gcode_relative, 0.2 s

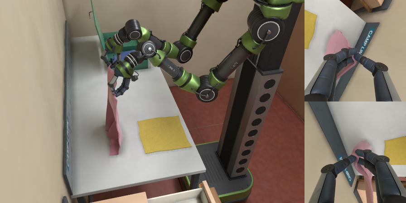R 681 -123 1161, 28 -5 -96, -94 20 -28, 0, tips 0 -5 141, 12 8 144, -12 9 144. L 685 141 1182, 44 18 -88, 82 33 47, 0, tips 0 3 141, 12 -4 143, -12 -7 144. Base. Camera 752 1120 1953, -18 -74 -65, -97 23 1

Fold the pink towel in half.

T1 G91 G1 X1.0 Y-3.4 Z24.6 A-0.1 B-0.7 C-0.5 S0.0
T2 G91 G1 X0.0 Y-3.0 Z20.0 A-0.2 B0.6 C0.3 S0.0
